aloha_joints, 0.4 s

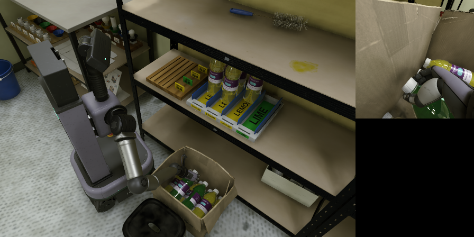R joints 145 124 -5 104 -1 35 -45, 370 -360 158, 49 37 -79, 36 -91 -21, 24, tips 12 20 104, 18 58 105, 3 55 105, -10 62 102. Torso joints 250. Base. Camera -166 -947 1521, 39 55 -74, 82 -58 0
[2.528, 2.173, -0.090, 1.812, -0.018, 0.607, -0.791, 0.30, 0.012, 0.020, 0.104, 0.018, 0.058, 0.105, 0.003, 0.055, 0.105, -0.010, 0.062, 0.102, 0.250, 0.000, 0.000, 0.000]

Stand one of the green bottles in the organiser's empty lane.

[2.300, 2.392, 0.226, 2.076, -0.373, 0.638, -0.650, 0.11, 0.016, 0.050, 0.092, 0.017, 0.039, 0.099, 0.003, 0.047, 0.102, -0.010, 0.056, 0.101, 0.250, 0.000, 0.000, 0.000]
